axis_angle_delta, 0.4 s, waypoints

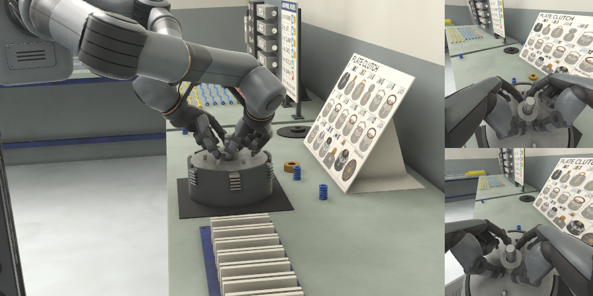R 460 -216 106, -46 35 -82, 76 63 -16, 24, tips 10 19 123, 26 75 125, 6 45 63, -14 42 56. L 435 -193 108, 41 -43 -80, -54 -83 17, 24, tips 11 -19 123, 26 -74 125, 6 -45 64, -14 -43 56. Base. Camera 66 -1381 493, 29 91 -29, 95 -31 -4

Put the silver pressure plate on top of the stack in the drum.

right position: 0.6 -0.4 1.1; rotation: -0.07 0.22 0.97 0.6; gripper: 3.7; thumb: 0.5 -0.9 0.0; index: 0.1 0.7 0.0; middle: 0.0 -0.2 0.7; ring: 0.0 -0.2 0.6
left position: -0.5 0.4 1.2; rotation: -0.28 -0.23 -0.93 0.6; gripper: 3.6; thumb: 0.4 0.9 0.0; index: 0.1 -0.7 0.0; middle: 0.0 0.1 0.6; ring: 0.0 0.1 0.5
